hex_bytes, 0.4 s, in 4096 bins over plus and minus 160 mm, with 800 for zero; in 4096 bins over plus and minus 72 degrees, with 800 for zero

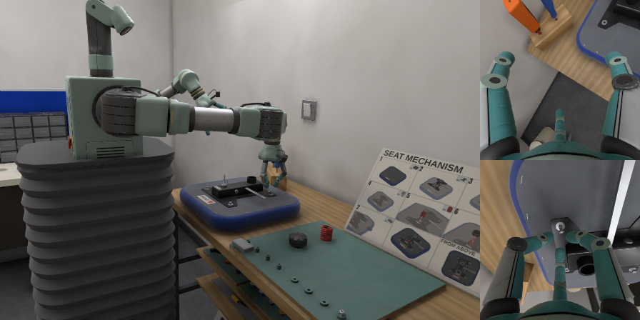R 122 381 1208, 0 100 0, -99 0 11, 24, tips 0 -20 147, 17 10 147, -17 10 146. L -84 213 1503, 59 81 -3, -4 -1 -100, 142, tips 0 82 147, 71 -41 147, -71 -41 147. Base. Camera 479, 1 24 97, 100 -3 0

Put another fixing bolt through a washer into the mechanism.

7FE80D851800800800D47800800800800800800800800800800800800800800800000800800800800800800800800800800800800
